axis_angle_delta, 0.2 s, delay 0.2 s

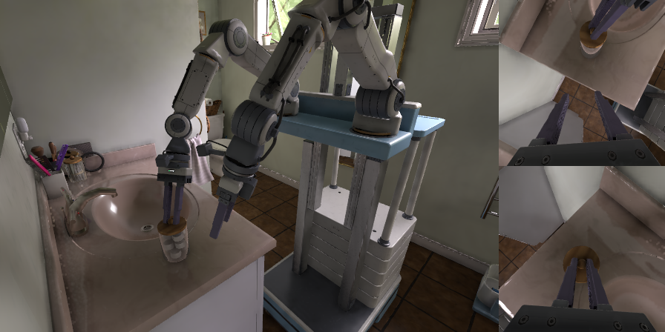R 841 -54 999, 33 25 -91, 60 -80 0, 16. L 792 108 1051, 16 -27 -95, -85 -53 0, 50. Camera 1033 484 1382, -60 -69 -40, -76 65 0

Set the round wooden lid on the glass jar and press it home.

right position: 0.0 0.0 0.2; gripper: 0.0
left position: 0.0 0.0 0.0
